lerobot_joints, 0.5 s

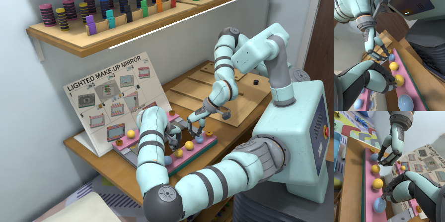R joints 136 35 -85 126 97 -86 124, 391 90 87, 0 0 -100, 87 50 0, 2, tips 13 33 105, 18 48 105, 3 47 108. L joints 75 95 -40 128 147 -75 -18, 421 196 88, 0 0 -100, 0 100 0, 3, tips 14 -33 104, 18 -48 105, 5 -50 107. Torso joints 94. Base. Camera 10 830 754, 47 -68 -56, -84 -54 -5
{"right_j1.pos": 136.1, "right_j2.pos": 34.9, "right_j3.pos": -84.7, "right_j4.pos": 126.3, "right_j5.pos": 97.3, "right_j6.pos": -86.0, "right_j7.pos": 123.7, "right_grip.pos": 3, "right_thumb_x.pos": 13.2, "right_thumb_y.pos": 32.8, "right_thumb_z.pos": 105.3, "right_index_x.pos": 17.7, "right_index_y.pos": 47.7, "right_index_z.pos": 105.4, "right_middle_x.pos": 3.4, "right_middle_y.pos": 47.4, "right_middle_z.pos": 108.4, "left_j1.pos": 75.0, "left_j2.pos": 94.7, "left_j3.pos": -39.7, "left_j4.pos": 128.4, "left_j5.pos": 147.0, "left_j6.pos": -75.0, "left_j7.pos": -17.7, "left_grip.pos": 4, "left_thumb_x.pos": 14.1, "left_thumb_y.pos": -32.9, "left_thumb_z.pos": 104.4, "left_index_x.pos": 17.7, "left_index_y.pos": -48.0, "left_index_z.pos": 105.3, "left_middle_x.pos": 4.8, "left_middle_y.pos": -49.5, "left_middle_z.pos": 106.7, "t1.pos": 93.6, "forward.pos": 0.0, "left.pos": 0.0, "turn_left.pos": 0.0}

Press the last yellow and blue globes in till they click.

{"right_j1.pos": 134.2, "right_j2.pos": 27.9, "right_j3.pos": -86.1, "right_j4.pos": 118.4, "right_j5.pos": 94.1, "right_j6.pos": -85.0, "right_j7.pos": 122.6, "right_grip.pos": 5, "right_thumb_x.pos": 12.9, "right_thumb_y.pos": 31.3, "right_thumb_z.pos": 104.4, "right_index_x.pos": 18.4, "right_index_y.pos": 47.2, "right_index_z.pos": 105.4, "right_middle_x.pos": 3.4, "right_middle_y.pos": 47.6, "right_middle_z.pos": 105.9, "left_j1.pos": 68.0, "left_j2.pos": 99.2, "left_j3.pos": -39.2, "left_j4.pos": 124.7, "left_j5.pos": 150.2, "left_j6.pos": -74.1, "left_j7.pos": -29.1, "left_grip.pos": 5, "left_thumb_x.pos": 13.9, "left_thumb_y.pos": -31.5, "left_thumb_z.pos": 104.4, "left_index_x.pos": 17.7, "left_index_y.pos": -48.7, "left_index_z.pos": 105.1, "left_middle_x.pos": 3.7, "left_middle_y.pos": -48.3, "left_middle_z.pos": 105.4, "t1.pos": 94.4, "forward.pos": 0.0, "left.pos": -0.1, "turn_left.pos": 0.0}
